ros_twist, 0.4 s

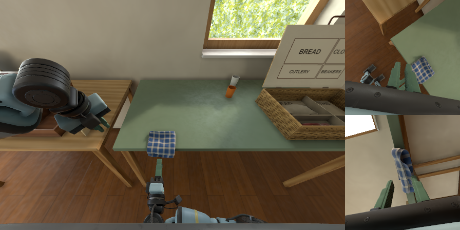R 408 59 -6, 100 -1 0, 0 -1 -100, 40. L 446 243 218, 29 1 -96, 66 -73 20, 12. Base. Head 0 45. Camera 189 0 530, 71 0 -70, 0 -100 0

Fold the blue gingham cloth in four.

right_twist: {linear: {x: -0.006, y: -0.032, z: 0.058}, angular: {x: 0.00, y: 0.42, z: 0.00}}
right_gripper: {position: 0.040}
left_twist: {linear: {x: 0.000, y: 0.000, z: 0.000}, angular: {x: 0.00, y: 0.00, z: 0.00}}
left_gripper: {position: 0.012}
cmd_vel: {linear: {x: 0.000, y: 0.000}, angular: {z: 0.000}}
head: {pan: 0.00, tilt: 0.00}
